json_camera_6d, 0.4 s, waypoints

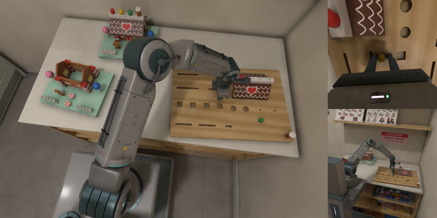R 275 -72 840, 18 34 92, -4 94 -34, 33. Base. Camera 797, 0 -34 -94
{"arm": {"position": [0.275, -0.072, 0.840], "rotation": [0.983, -0.019, -0.181, -0.044, 0.941, -0.336], "gripper": 0.033}, "base": [0.000, 0.000, 0.000]}

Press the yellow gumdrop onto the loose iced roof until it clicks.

{"arm": {"position": [0.275, -0.072, 0.840], "rotation": [0.983, -0.019, -0.181, -0.043, 0.941, -0.335], "gripper": 0.000}, "base": [0.000, 0.000, 0.000]}
